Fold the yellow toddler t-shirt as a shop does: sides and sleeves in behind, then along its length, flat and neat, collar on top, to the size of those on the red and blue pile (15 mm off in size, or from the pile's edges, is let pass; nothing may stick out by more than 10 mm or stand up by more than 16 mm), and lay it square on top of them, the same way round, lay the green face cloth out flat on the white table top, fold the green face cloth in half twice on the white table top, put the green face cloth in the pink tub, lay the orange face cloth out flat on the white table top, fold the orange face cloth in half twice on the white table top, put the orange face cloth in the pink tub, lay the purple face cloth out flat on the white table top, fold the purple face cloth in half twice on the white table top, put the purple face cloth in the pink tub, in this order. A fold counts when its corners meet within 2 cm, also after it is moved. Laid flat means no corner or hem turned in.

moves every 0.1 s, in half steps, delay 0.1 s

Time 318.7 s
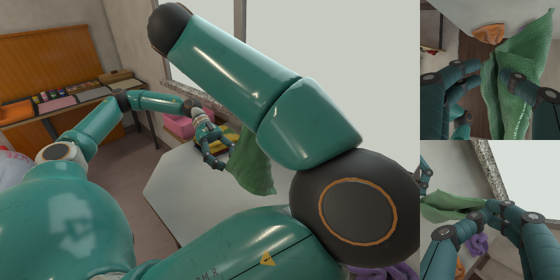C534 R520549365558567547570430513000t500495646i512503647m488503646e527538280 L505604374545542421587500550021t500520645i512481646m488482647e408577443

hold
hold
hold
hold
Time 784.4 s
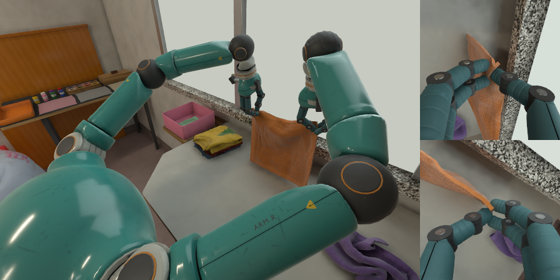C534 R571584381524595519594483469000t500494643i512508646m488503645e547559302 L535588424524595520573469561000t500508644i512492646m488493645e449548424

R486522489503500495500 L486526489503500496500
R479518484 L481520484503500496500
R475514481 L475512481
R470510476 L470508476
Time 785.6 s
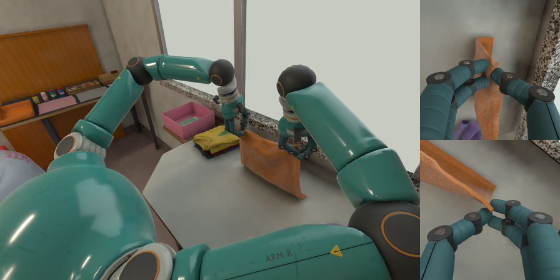C534 R555596368525595520594482469000t500494643i512508646m488503645e551563285 L520601412525595520573468560000t500508644i512492646m488493645e438547432

R472532478497500504500 L475532481497500504500
R472532478497500504500 L475532481497500504500
R474532478497500504500 L475532481497500504500
R476534479497500504500 L477532481497500505500
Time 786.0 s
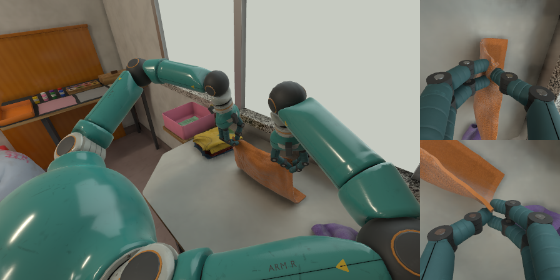C534 R549604363523596518594484470000t500494643i512508646m488503645e551566281 L514608407523596519574470561000t500508644i512492646m488493645e437549434

R475534481497500504500 L477534481
R473536480497500505500 L477534481497500504500
R474536478 L477534481495500503500
R476534479495500503500 L477532481495500503500
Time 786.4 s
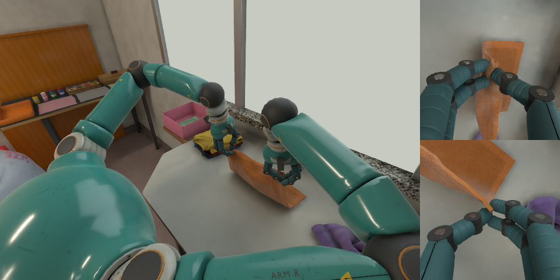C534 R544611359520597516594486470000t500494643i512508646m488503645e552568278 L509615403520596517574474562000t500508644i512492646m488493645e437551435

R476534479495500503500 L477532481497500504500
R475534481497500505500e498502487 L477534483497500505500e502504500
R475536481497500505500 L479534482497500505500
R477534481495500505500 L479532482497500505500
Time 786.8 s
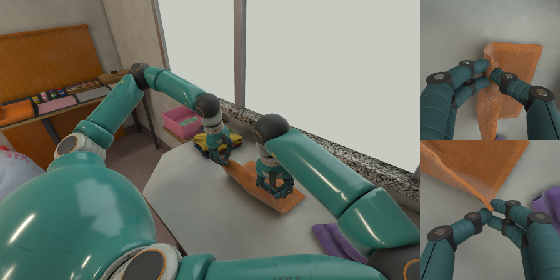C534 R538619354517597514595487470000t500494643i512508646m488503645e552570275 L504622399517597514575478562000t500508644i512491646m488493645e437553436

R477534481495500505500 L479532484495500505500
R477534481497500505500 L479532484
R477532481497500504500 L481530484497500504500
R477532481497500504500 L481530484497500505500
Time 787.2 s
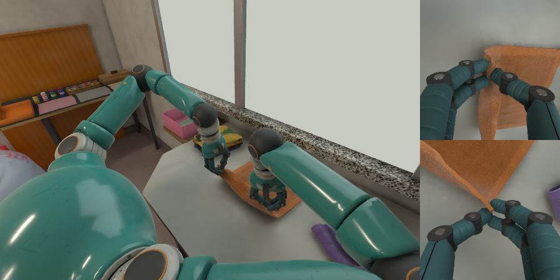C534 R533626350514598511595490471000t500494643i512508646m488503645e552572273 L499629395514598511576482563000t500508644i512491646m488493645e438555437

R479530482497500505500 L480528486497500505500
R479528484495500505500 L480526486495500503500
R479526484495500505500 L481524484495500503500
R479526484497500505500 L482522486497500505500
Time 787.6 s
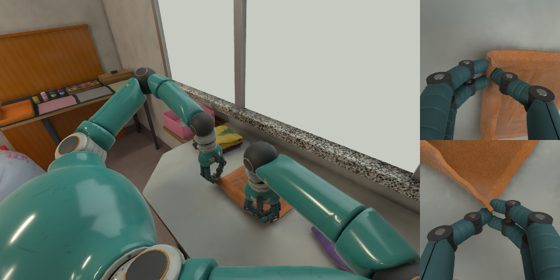C534 R528633346511599508595492471000t500494643i512508646m488503645e552574272 L495636391511599509576486563000t500508644i512491646m488493645e439558437

R481524484497500505500 L482522486496500507500
R481522484495500505500 L482520486495500505500
R481522484495500505500 L484518487495500505500
R482520486495500505500 L486516487495500505500
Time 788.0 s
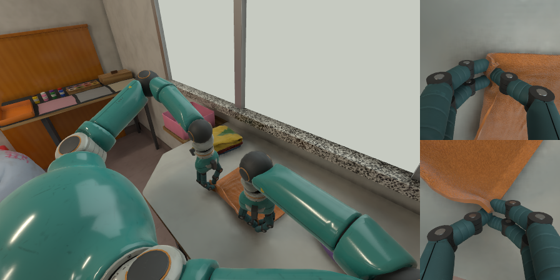C534 R524638342507600505596495471000t500494643i512508646m488503645e553576271 L491640388507600506577491564000t500508644i512491646m488493645e440561438

R484518487497500505500 L486516487497500505500
R484516489497500505500 L486514489497500504500
R488514489497500504500 L487512491497500504500e502500498
R493508495 L493506495
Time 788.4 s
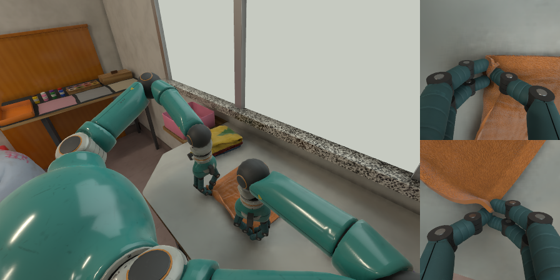C534 R520643339503600503596498471000t500494643i512508646m488503645e553578271 L488644385504600503577495564000t500508644i512491646m488493645e441563438

hold
L498502500
hold
hold
R496500497t500502499i500496498m500500499 L498504500t500497499i500503498m500502499
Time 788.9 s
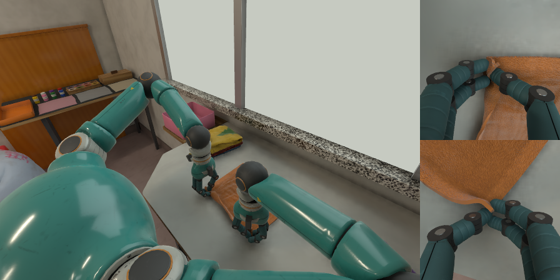C534 R519644338502600502596498471000t500494643i512508646m488503645e553578271 L487644385503600502577496564000t500508644i512491646m488493645e441562438

R493502496t500496501i500501500m500506501 L496504497t500503501i500498500m500496501
R492502498t500489502i500508501m500512502 L495504495t500508501i500493500m500492501
R491500502t500491502i500506501m500509502 L495504495t500508502
R491500502t500487501i500512500m500512501 L495504497t500512502i500491500m500490501
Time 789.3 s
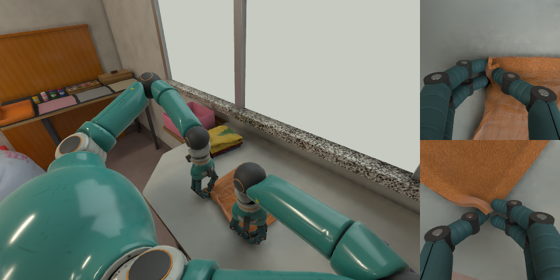C534 R517644338502600502596498471006t500488645i512511646m488510646e553579271 L486645384503600502577496564007t500512644i512487646m488488646e441562438

R491500502t500496500i500504500m500505500e501492506 L495502497t500510502i500495501m500495501
R491500502t500491500i500509500m500510500 L495500497t500513501i500494500m500493500
R493500503t500497500i500504500m500505500 L496502497t500511501m500496500
R493500503t500491500i500509500m500509500 L496502497t500511500i500495500m500494500
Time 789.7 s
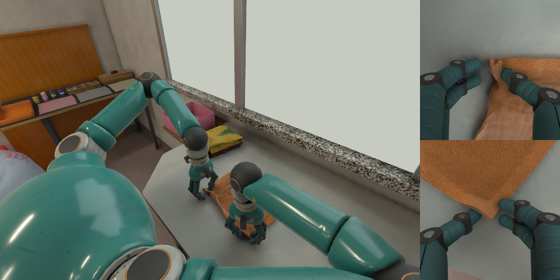C534 R515644338503600502596498471024t500479645i512520647m488520646e553578273 L485645383503600502577496564026t500523646i512480647m488481647e441562438

R491500502t500496500i500504500m500504500 L496500497t500509500i500495500m500495500
R491500502t500491500i500509500m500509500 L496500497t500509500i500494500m500494500
R493498503 L496500497t500509500i500494500m500494500
R495494503500506500500 L495500495i500495500m500495500
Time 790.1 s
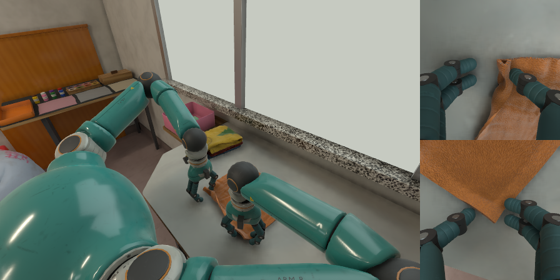C534 R514644339503600502596498471039t500471645i512527647m488527647e554578275 L484645382503600502577496564042t500533645i512475646m488474647e441562438

R498492502498514502500 L495500495t500507499i500494500m500494500
R498488500498518502500 L495500495
R500486498500520502500 L496500497t500505499i500494500m500494500
R500486498500522502500 L496500497t500499500
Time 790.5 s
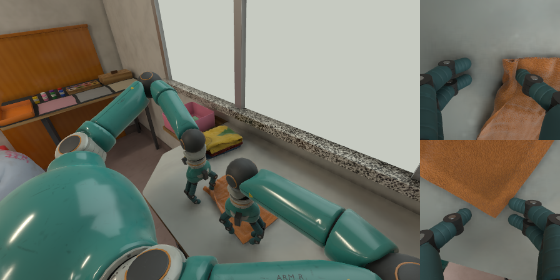C534 R513642339502600501592499462046t500468645i512531647m488531647e554577276 L483645381503600502577496564055t500541645i512468647m488468647e442562437

R498486500498522502500 L495500497t500499501i500494500m500494500
R498488500498524502500 L495500495t500497501
R500490500499526504500 L495500497
R502492500500528502500
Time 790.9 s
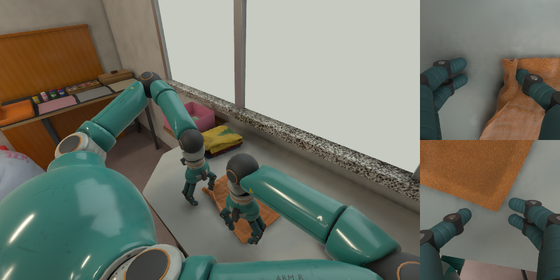C534 R513639339501600500584499446046t500468645i512531647m488531647e553576276 L482645380503600502577496564060t500540645i512463647m488463647e442561437

R500494500500528500500 L500496500
R500494500500530500500 L502494500498500502500
R500494500500530500500 L502494500
R500494502498532500500 L500494500
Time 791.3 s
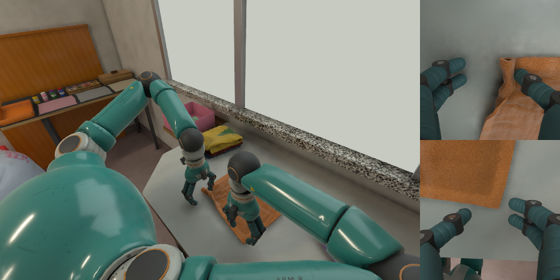C534 R513637339500600500570500428046t500468645i512531647m488531647e553575275 L482644380502600501577497564060t500539645i512462647m488462647e441561437

R500496502498532500500e499490504 L500494500500500502500
R500496500500532500500 L502492500
R500494500500534500500t500501500i500499500m500499500 L502492500
R500496500500536500500 L502492500498500502500
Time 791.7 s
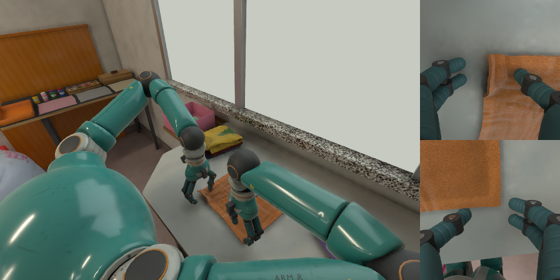C534 R513636339500600500550500414046t500468645i512531647m488531647e553574275 L482643380502600501577498564060t500539645i512462647m488462647e441561437

R502496500500534500500 L502492502
R502496502500534500500 L502492502
R502496502500536500500 L500492500500500502500t500499500i500501500m500501500
R502496502500536500500 L500490500t500496500i500503500m500503500
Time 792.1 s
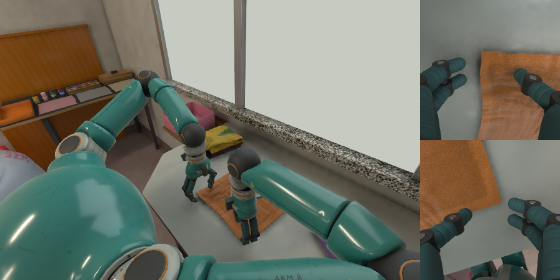C534 R513635339500600500525500403045t500469645i512530647m488530647e553573275 L482641381501600500577500564060t500539645i512462647m488462647e440560438

R502496500500534500500 L502490500t500498500i500502500m500502500
R502496502500534500500e498490500 L504490501t500497500i500503500m500503500
R502498502500534500500 L502492500
R502498502500534500500 L502492500t500496500i500503500m500503500
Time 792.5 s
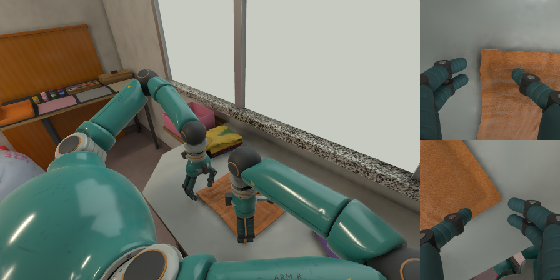C534 R514634339500600500499500400045t500469645i512530647m488530647e552572275 L483639381500600500577500564054t500536645i512465647m488465647e440560438

R504498503500534500500 L502492498t500498500i500502500m500502500
R504498503498534500500 L502492498t500497500i500503500m500503500
R502498502498534502500 L502492498t500499500i500501500m500501500
R502498502500532500500 L502492498i500501500m500501500
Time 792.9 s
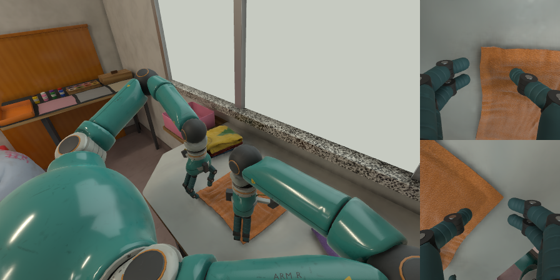C534 R514634340500600499473499404045t500469645i512530647m488530647e552571276 L483637381500600500577500564049t500533646i512467647m488467647e440559437

R504498503500530500500 L502492498t500499500m500501500
R504498503500530500500 L502492498i500501500
R501500504500528500500 L502494498
R501500504500528500500 L502494498t500496499i500503499m500503499
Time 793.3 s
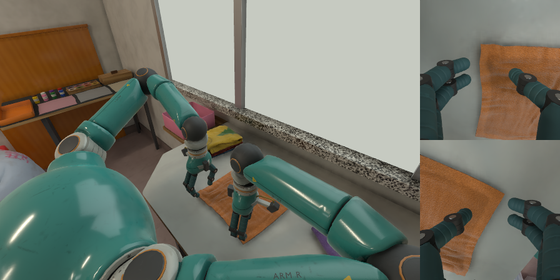C534 R515634341500600500451500413045t500469645i512530647m488530647e552571276 L484635380500600500577500564048t500532646i512468647m488468647e440558437

R504500503500526500500e498492500 L504494499t500499500i500502500m500502500
R504498503500524500500 Lt500497500i500502500m500503500
R504498503500524500500 L502496498t500501500m500501500
R502500502500522500500
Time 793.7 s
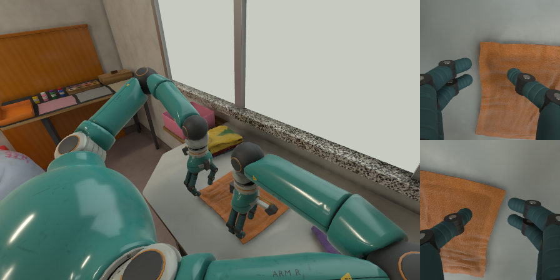C534 R515633341500600500435500424045t500469645i512530647m488530647e552570276 L484634380500600500577500564043t500530645i512470646m488470647e440557437

R502500502500520500500t500501500i500499500 Lt500501500
R504500503500518500500i500499500
R504500503500516500500i500499500
R502500502500510500500i500501500
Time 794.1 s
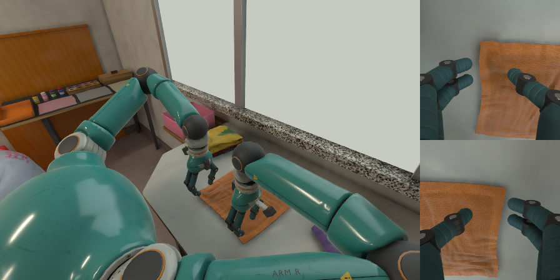C534 R516633342500600500425500434044t500469645i512530647m488530647e552570276 L484634380500600500577500564043t500531645i512470646m488471646e440557436

hold
hold
R492514498500504500500i500499500 L500514500
R486526497500508500500i500499500 L500526498
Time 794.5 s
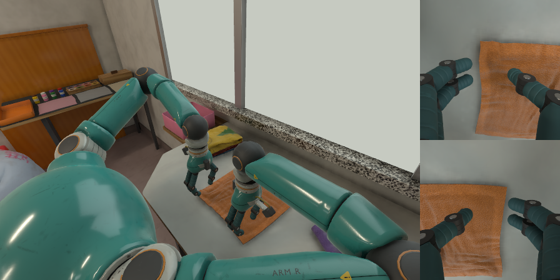C534 R516634342500600500422500437044t500469645i512530647m488530647e552570276 L485634380500600500577500564043t500531645i512470646m488471646e440557436

R486534499500510500500t500503500i500497500m500497500 L498534498t500497500i500503500m500502500
R488534500500510500500t500501500i500498500m500498500 L498536500t500498500i500502500m500501500e508512500
R492532498500508500500t500503500i500497500m500497500 L500532500t500497500i500502500m500503500
R496528499t500499500i500499500m500499500 L500526500t500500501m500501500
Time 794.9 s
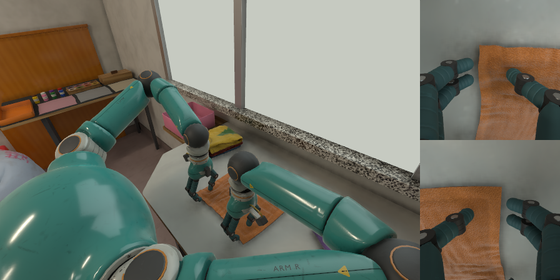C534 R513641342500600500418500442040t500471645i512528647m488529647e553573279 L484642380500600500577500564040t500529645i512472646m488472646e442560436

R500522500t500499500i500501500 L500520500t500501500
R500516500t500499500i500501500e499500504 L500514500t500501500m500499500
L500508500
R500502500
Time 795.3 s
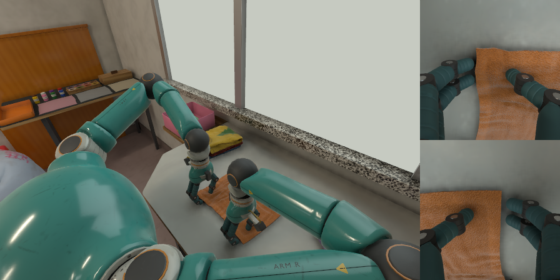C534 R513645342500600500418500443040t500471645i512528647m488528647e554575280 L484645380500600500577500564039t500528645i512472646m488472646e443562436

hold
hold
R502502502t500502500i500498500m500498500 L502504500t500499500i500502500m500502500
R505502503t500503500 L504504503t500497500
R507502504i500497500m500497500 L504504503t500494499i500505499m500505499
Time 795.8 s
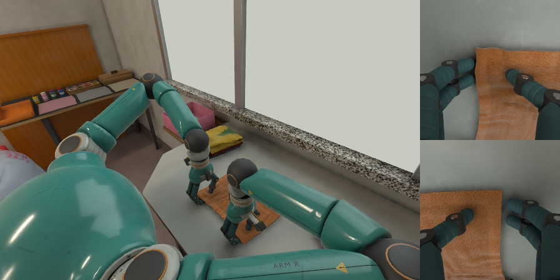C534 R513645342500600500418500443039t500472645i512527647m488527646e553575280 L485645380500600500577499564038t500528645i512473646m488473646e443562436

R505502503m500499500 L504504503t500491498i500507498m500507498
R505502503t500504499i500496499m500496499 L505504503t500491498i500507498m500507498
R505500503t500508498i500493498m500493498 L505502505i500506499m500506499
R505500503t500508498i500492498m500492498 L503502505t500495500i500505500m500505500
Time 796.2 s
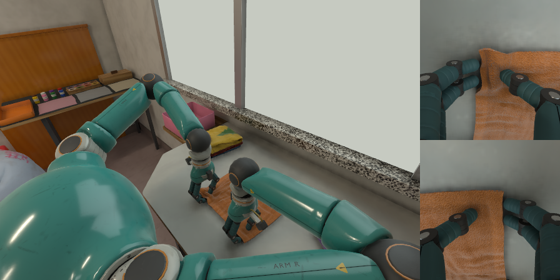C534 R514645343500600500418500443031t500476644i512524646m488524646e553575280 L486646381500600500577500564022t500519643i512480645m488479645e443563437

R505500503t500507499m500494499 L504502503t500496500i500504500m500504500
R505500503t500505499i500495499m500495499 L504500503t500496500i500504500m500504500
R505500503t500504500i500496500m500496500 L504500503t500496500i500504500m500504500
R505500505t500504500i500496500m500496500 L503502505i500504500m500504500
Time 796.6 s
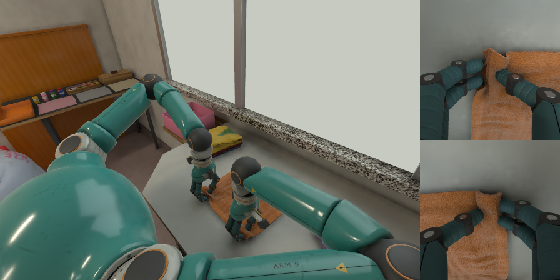C534 R515645343500600500418500443016t500484643i512517644m488517644e554575280 L487645381500600500577500564014t500515643i512484645m488484645e443563437

R505500505i500496500m500496500 L503502505t500496499i500504499m500504499
Rt500504500i500496500m500496500 L504502503t500496499i500504499m500504499
R502502500t500504499m500495499 L504502503i500504499m500504499
R502502500t500504499i500497500
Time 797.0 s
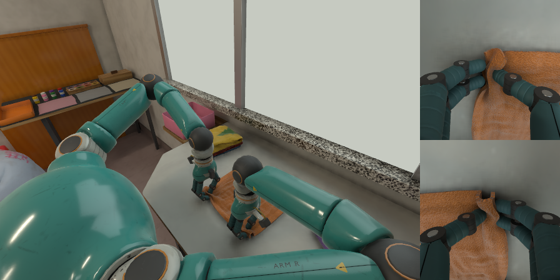C534 R516645344500600500418500443009t500487643i512512645m488514645e554575280 L487646382500600500577500564007t500511642i512487645m488487645e443563437

Rt500504499i500496500m500494499 Lt500497500m500504500
Rt500504499 Li500503500
Rt500504499i500497499 Li500504499m500504499
Rt500505498i500497499m500494498 Lt500496499m500504499
Rm500494498 Li500505499m500504499
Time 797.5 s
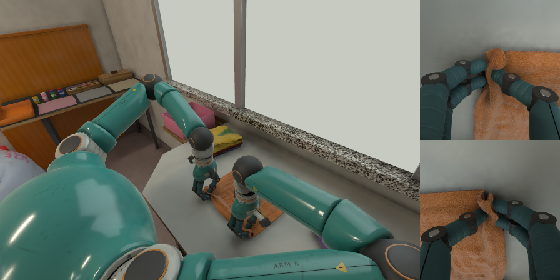C534 R516645344500600500418500443006t500489643i512510645m488513646e554575280 L488645382500600500577500564005t500510643i512488645m488488645e443563437

Lm500504499
Rt500504499m500495499 Lm500504499
Lt500496499
Ri500497499 Li500504499
hold
Rt500504499m500495498 L500502500i500505499m500504499
R502496500 L500498500
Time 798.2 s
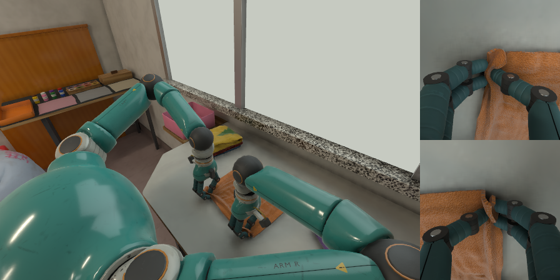C534 R516645344500600500418500443002t500491643i512509645m488511645e554575280 L488645382500600500577500564002t500509643i512490645m488490645e443563437

R502490502 L502490500t500495499
R502484502i500496499 L504484503i500505498
R504478503t500505498 L504478503m500505498
R505476503 L503476505t500495498i500505498
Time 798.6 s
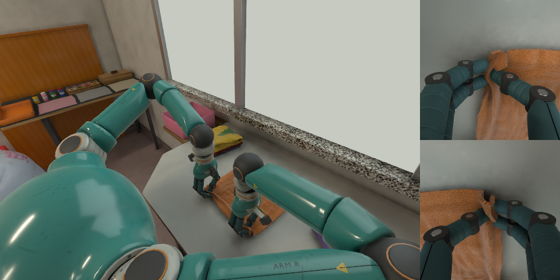C534 R517643344500600500418500443002t500491643i512509645m488510645e553575280 L488643383500600500577500564001t500509644i512491646m488490645e443563437

R505476505500498500500 L505476505
R507476505m500495499 L507476507
R511474508 L509474508
R513474509500498500500 L510472510
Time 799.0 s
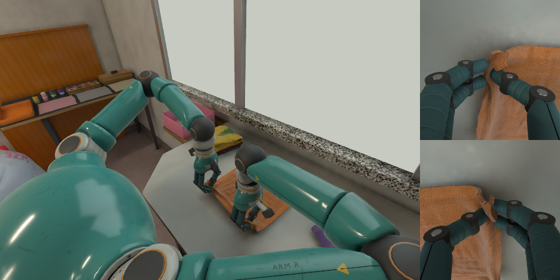C534 R518637346500600500418500443002t500491643i512509645m488510645e553573279 L489638384500600500577500564001t500508644i512491646m488490645e441560437

R514472511i500496499m500495498 L510472510
R516472513500498500500 L512472513e492484498
R520474514500498500500 L515474515
R522476514500496500500 L517476518
